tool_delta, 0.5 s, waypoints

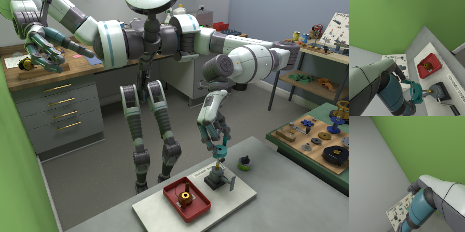R -263 218 623, 89 38 -26, -20 -19 -96, 119, tips 21 -14 152, 30 130 154, 6 130 155. L 152 524 646, 41 86 -32, 61 0 79, 46, tips 21 -11 153, 22 -101 154, 9 -56 79. Base. Camera 735, 0 54 84, 100 0 0

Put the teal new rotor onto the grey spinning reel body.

R500500500t500500500m500500500 L507500511500500500485t500490499i501509499m500501501 B500500500
